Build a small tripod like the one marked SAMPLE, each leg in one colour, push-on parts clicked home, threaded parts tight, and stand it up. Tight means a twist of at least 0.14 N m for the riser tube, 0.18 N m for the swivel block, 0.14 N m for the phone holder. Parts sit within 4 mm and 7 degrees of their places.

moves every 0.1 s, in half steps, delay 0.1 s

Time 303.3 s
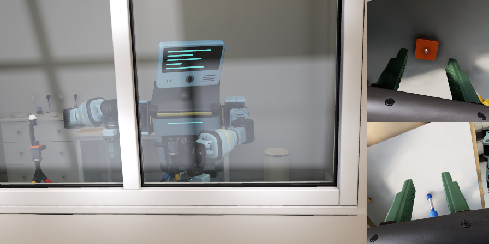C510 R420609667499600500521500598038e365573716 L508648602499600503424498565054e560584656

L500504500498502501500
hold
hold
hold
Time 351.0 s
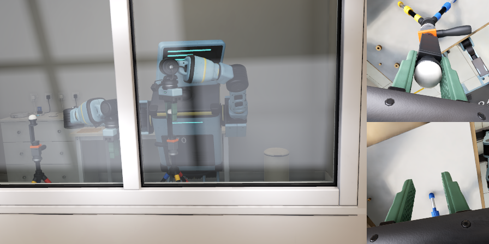C510 R420609667499600500521500598038e365573716 L487568648498600502445497583031e557530674

hold
L500504500500512500500
L500504500500522500500
L500504500500518500500
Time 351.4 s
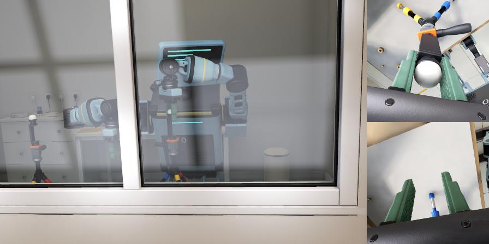C510 R420609667499600500521500598038e365573716 L487568648498600502449497586031e557530674

hold
hold
L499504498500514500500e498498501
L499504498500524500500
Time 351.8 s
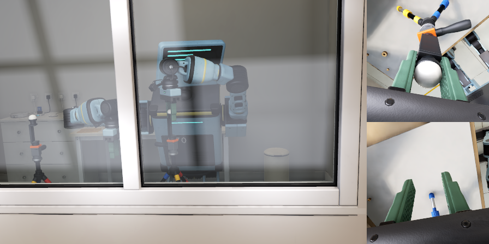C510 R420609667499600500521500598038e365573716 L487568649498600502456497590031e557531673

L500504500500520500500
hold
hold
hold
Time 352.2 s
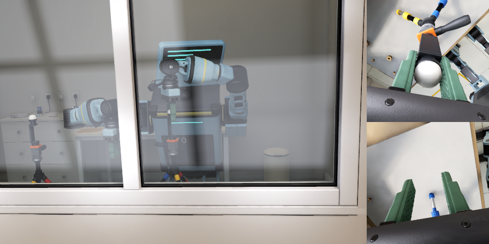C510 R420609667499600500521500598038e365573716 L487568648498600502466498594031e557531673

L499504498500516500500
L499504498500526500500
L500504500500520500500
hold
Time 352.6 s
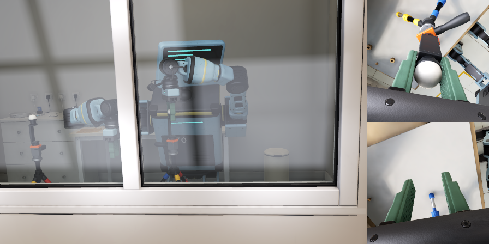C510 R420609667499600500521500598038e365573716 L487568648498600502474498597031e557532673

hold
hold
L499504498502518499500
L499504498502530499500
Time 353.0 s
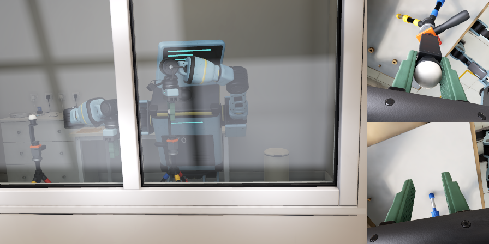C510 R420609667499600500521500598038e365573716 L487568648498600502477498597031e557532672

L500504500500524500500
hold
hold
hold
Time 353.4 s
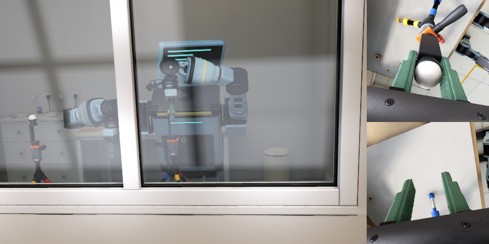C510 R420609667499600500521500598038e365573716 L487568648498600502491498600031e557533672

L499504498499516498500
L500504500499530498500
L500504500502524499500e497502499
L499504498502512499500
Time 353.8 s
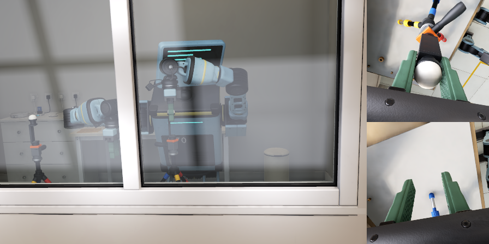C510 R420609667499600500521500598038e365573716 L487568648499600502501498600031e557534671

hold
hold
L500504500500502500500
hold
L500502500500500500500
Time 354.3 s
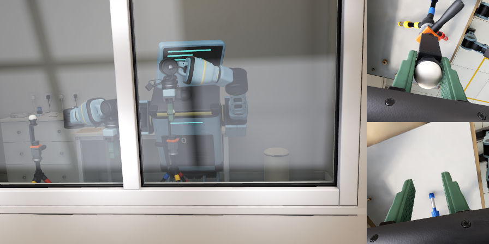C510 R420609667499600500521500598038e365573716 L487568648499600502505498600031e557533672

L500502500500486500500
L500502500500468500500
L500502500500438500500
L500502500500414500500e501480513
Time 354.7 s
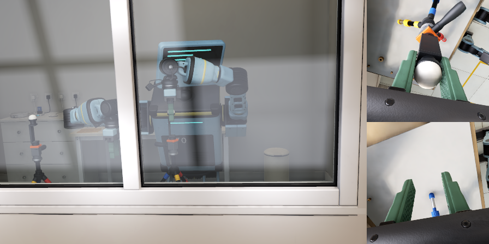C510 R420609667499600500521500598038e365573716 L487568648499600502494498600031e557533672

L499502498500402500500
L499502498500400500500e499492507
L502502499500400500500
L502502499500400500500e501498502
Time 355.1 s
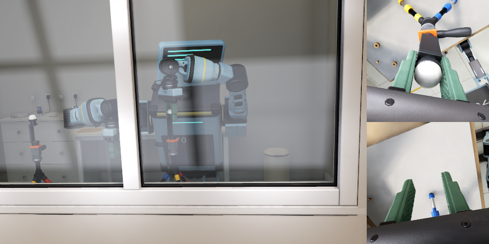C510 R420609667499600500521500598038e365573716 L486568648499600502432497574031e557530674

L500502500497398499500
L499502498499398498500e499502498
L499502498499400498500
L501502497500400500500e501504497
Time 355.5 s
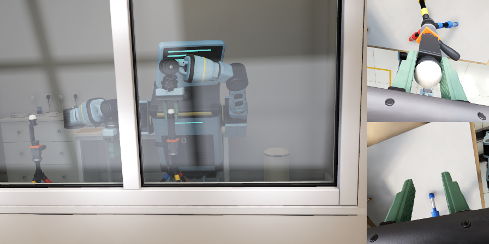C510 R420609667499600500521500598038e365573716 L486568649499600502400499508031e557529675

L502502499498398501500
L502502499497400499500e501504497
L500502500499400498500
L499502498500400500500
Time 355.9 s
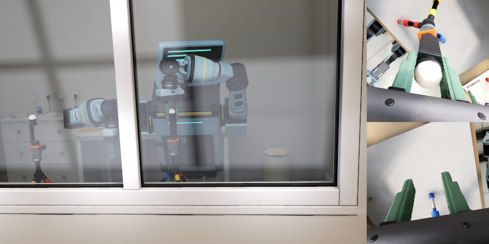C510 R420609667499600500521500598038e365573716 L487568648499600502421500438031e557529675

L502502499500398500500
L502502499500406500500
L500502500500440500500
hold
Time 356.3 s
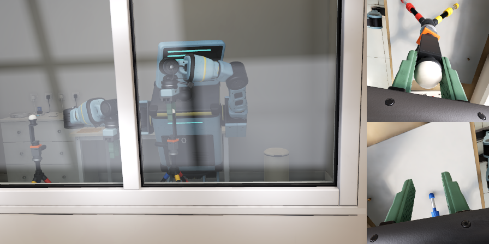C510 R420609667499600500521500598038e365573716 L487568648499600503482502402031e556527677

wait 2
L500498500
L502494499
L500494500
L500494500
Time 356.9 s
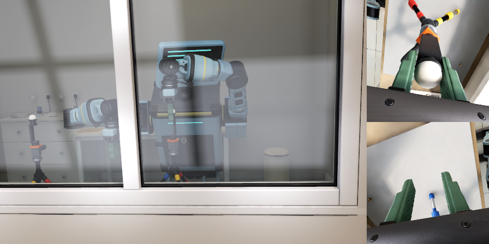C510 R420609667499600500521500598038e365573716 L487568648499600503492503400031e556526677

hold
hold
hold
hold
hold
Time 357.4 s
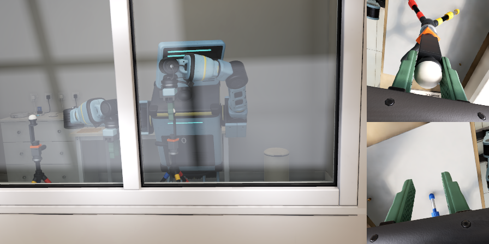C510 R420609667499600500521500598038e365573716 L487567648499600503491503400031e556526677

L500502500500500500508
L500508500
hold
L500504500499500498515
hold
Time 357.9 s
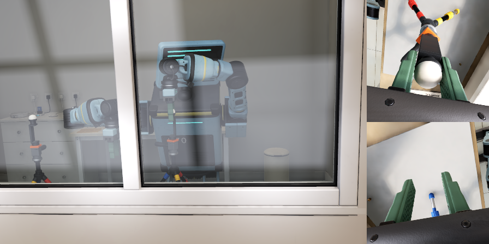C510 R420609667499600500521500598038e365573716 L487568648498600502491502400031e556526677

hold
hold
L500498500500502500500
L498484501500512500500
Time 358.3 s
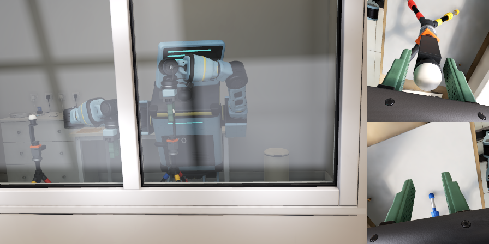C510 R420609667499600500521500598038e365573716 L487568648499600502491502400046e556527677

L497470499501530502500
L497476499501564502500e494504497
L498492501500594500500e499512489
L500500500500608500500e500518484
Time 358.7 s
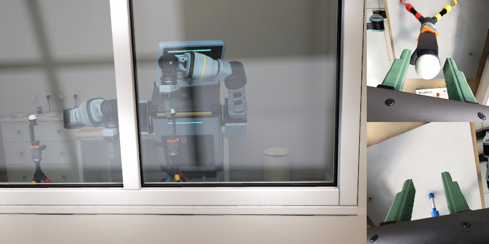C510 R420609667499600500521500598038e365573716 L486564648498600502458501409046e555527677

L500500500500610500500
L500502500500610500500
L498502501502612499500e497520486
L500500500502612499500
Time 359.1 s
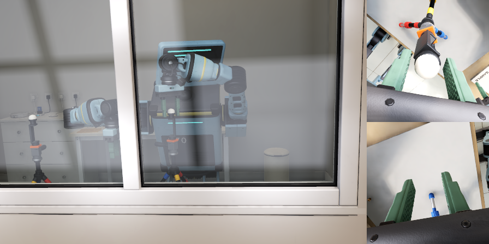C510 R420609667499600500521500598038e365573716 L486564648498600502405499468046e555531673

L498498501500610500500
L500500500500610500500e498520488
L500500500500612500500
L500500500500612500500
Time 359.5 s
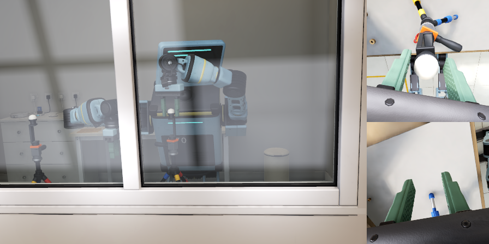C510 R420609667499600500521500598038e365573716 L486564648499600502412498548046e554536670

L498500501500610500500e495516491
L498500501500610500500
L500500500500612500500
L500500500502612499500e494514494
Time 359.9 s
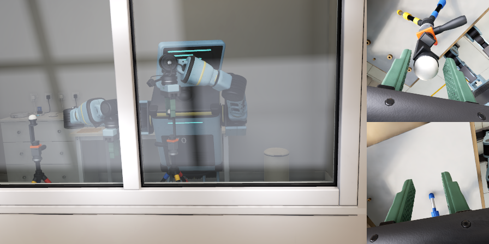C510 R420609667499600500521500598038e365573716 L486564648498600502475498597046e554540668

L500500500499610498500
L500500500499608498500e495510496
L500500500500606500500e500498500
L500500500500608500500
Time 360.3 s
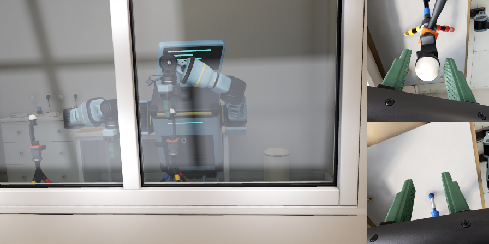C510 R420609667499600500521500598038e365573716 L486564648499600502553499585046e552543667

L500500500500610500500e499502498
L500502500502610499500e502494504
L500500500500606500500
L500500500500606500500e499506498
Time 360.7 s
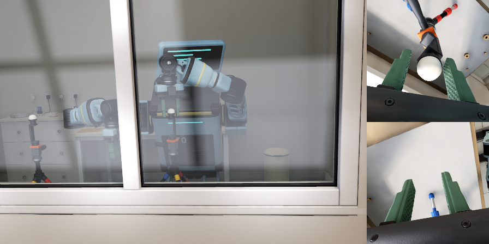C510 R420609667499600500521500598038e365573716 L486564648499600502598500521046e553542667

L500500500500606500500e501494502
L500500500500608500500
L500498500500608500500e496506497
L500502500500582500500
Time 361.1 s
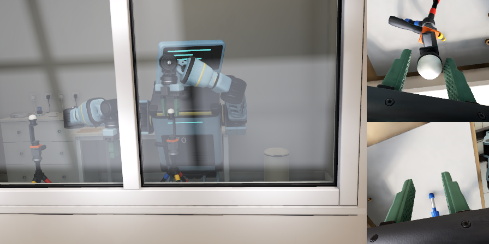C510 R420609667499600500521500598038e365572716 L486564648499600502583502445046e553542667

L500500500500544500500e502492504
L500500500500516500500
hold
hold
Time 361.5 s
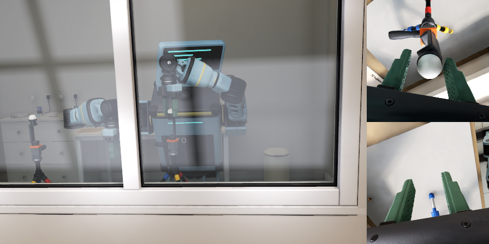C510 R420609667499600500521500598038e365573716 L486564648499600502563502422046e553542667

L502500499
L504500498500500500497e506492503
hold
hold
L500500500500500500497
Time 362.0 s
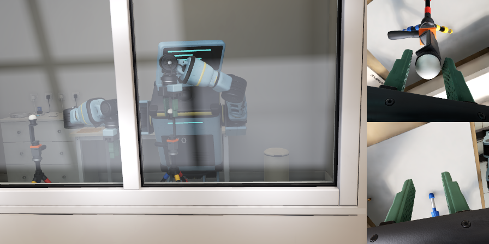C510 R420609667499600500521500598038e365573716 L487564648499600502563502423043e553541667

hold
L500500500500500500497
hold
L500500500500500500497
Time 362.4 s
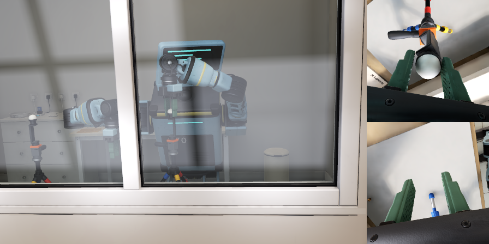C510 R420609667499600500521500598038e365573716 L487564648499600502563502422037e553541667

hold
L500500500500500500497
hold
L500500500500500500497
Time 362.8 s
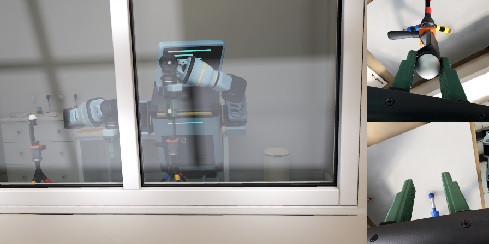C510 R420609667499600500521500598038e365573716 L487564648499600502563502422031e553541667

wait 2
L500500500500496500500
L500500500500484500500
L502500499500466500500
L502500499500436500500e503490505
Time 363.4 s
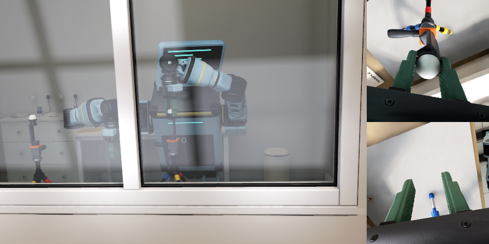C510 R420609667499600500521500598038e365573716 L487564648499600502569502428031e553541667

L500500500500410500500
L500500500500398500500e505482509
L500500500500394500500
L502502499500394500500e504480511
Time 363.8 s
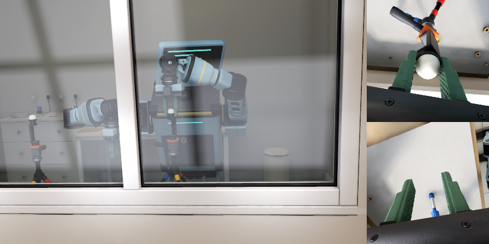C510 R420609667499600500521500598038e365573716 L487564648499600502599502485031e554538669

L500502500500396500500
L500502500500396500500
L500502500499394498500e502480512
L500502500499394498500
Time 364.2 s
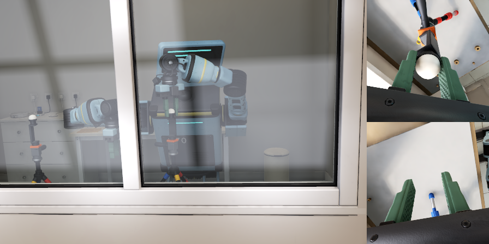C510 R420609667499600500521500598038e365573716 L487564648498600502581500559031e555535671

L500502500500394500500e503478514
L502502499500394500500
L502502499498394501500e504480516
L500502500500396500500
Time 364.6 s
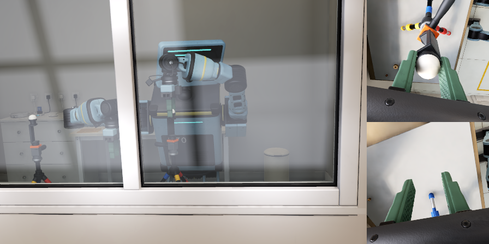C510 R420609667499600500521500598038e365572716 L487564648499600502515498599031e556530674

L499502498500396500500e496478518
L499502498499394498500e498486513
L502502499497394499500
L502502499497394499500e501498502
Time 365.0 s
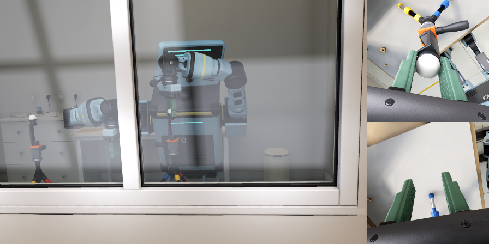C510 R420609667499600500521500598038e365573716 L487564648499600502442497581031e555527677

L501502497500394500500
L499502498500394500500e499502498
L500502500499396498500
L502502499499396498500e501504497
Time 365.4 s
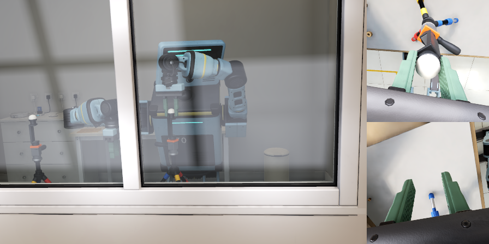C510 R420609667499600500521500598038e365573716 L487564648499600502401498517031e555526677

L502502499498394501500
L501502497498394501500e504502498
L500502500499394498500
L499504498500394500500e498504496
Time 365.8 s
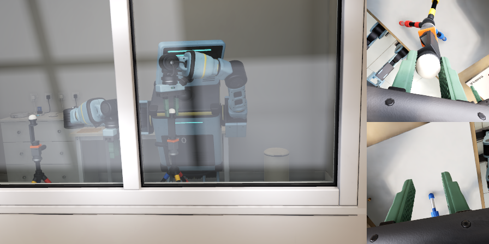C510 R420609667499600500521500598038e365573716 L487564648499600502418500443031e555526678

L499504498498394501500
L502504499498396501500
L502504499499402498500
L502504499499438498500
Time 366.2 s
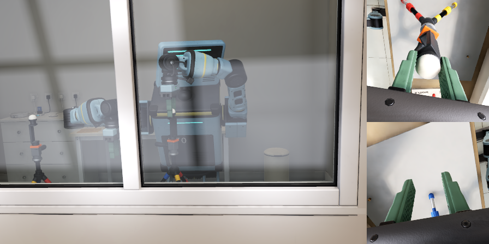C510 R420609667499600500521500598038e365573716 L487564648498600502481502402031e555525678

L501504497500476500500
hold
hold
L500504500500502500515
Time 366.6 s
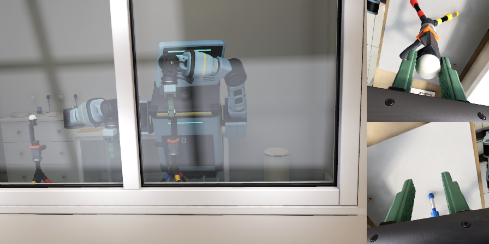C510 R420609667499600500521500598038e365573716 L487564648499600503500503400031e555524680

hold
hold
L500498500
L500498500500502500500
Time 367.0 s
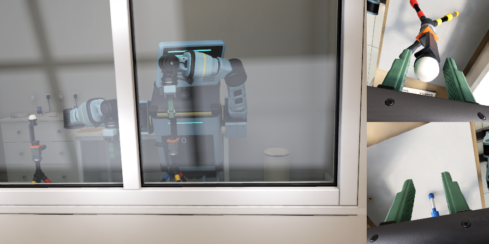C510 R420609667499600500521500598038e365573716 L487564648499600503500503400046e555524679

L500498500500514500500
L498498501500532500500e502514487
L498498501500564500500
L500500500500594500500
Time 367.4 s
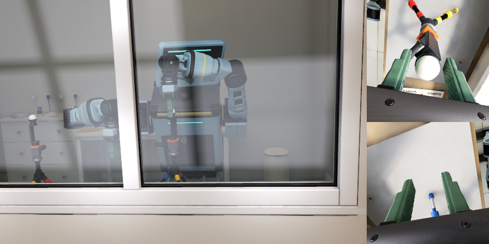C510 R420609667499600500521500598038e365573716 L487564648499600502483502402046e555525678

L500500500500608500500
L500500500500612500500e500520484
L498500501500612500500
L498500501502612499500
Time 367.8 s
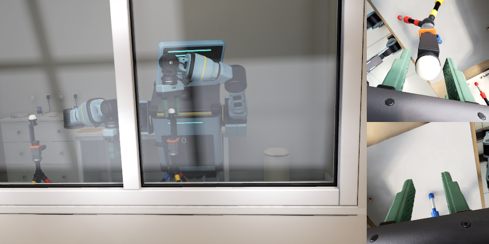C510 R420609667499600500521500598038e365573716 L487564648499600502418500443046e556530674

L500500500502610499500e497512490
L500500500500608500500
L500498500500608500500e498512492
L500500500502610499500
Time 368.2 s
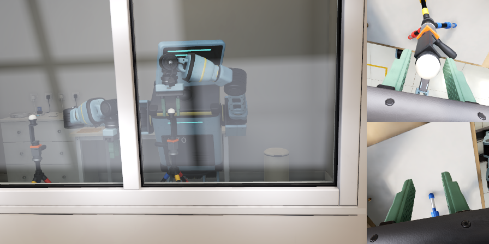C510 R420609667499600500521500598038e365572716 L487564648499600502402498521046e555534671

L498500501502612499500e495516491
L498502501500612500500
L500500500500612500500
L500500500500612500500e494518489
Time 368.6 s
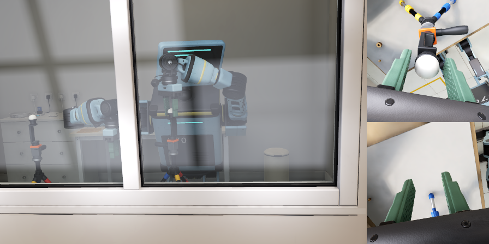C510 R420609667499600500521500598038e365573716 L487564648499600502449498586046e554537669

L500500500500612500500
L500500500500612500500e496514493
L500500500502612499500
L500500500500612500500
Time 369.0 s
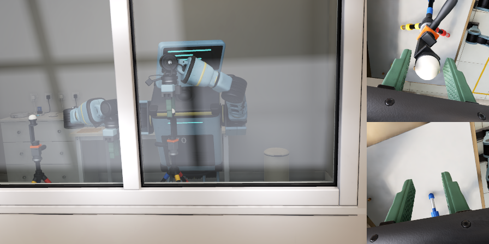C510 R420609667499600500521500598038e365573716 L487564648499600502529498596046e553541667

L498500501500612500500e495508496
L500500500500612500500e500500500
L500498500500612500500e498498501
L500500500500612500500e500500500
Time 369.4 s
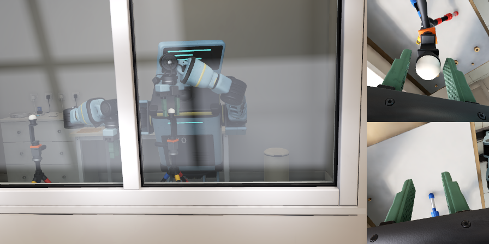C510 R420609667499600500521500598038e365573716 L487564648499600502590500543046e552543666

L498500501500612500500e501496502
L500500500500612500500
L500500500500612500500e500502500
L500502500500608500500e503498501
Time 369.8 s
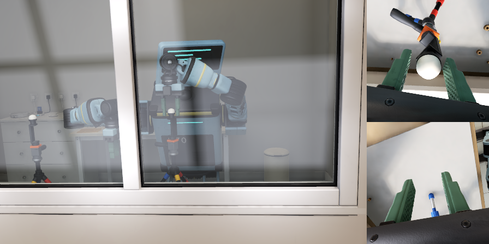C510 R420609667499600500521500598038e365573716 L487564648499600502593502463046e552544666

L500500500500576500500
L500500500500536500500e502492504
L500500500500512500500
hold
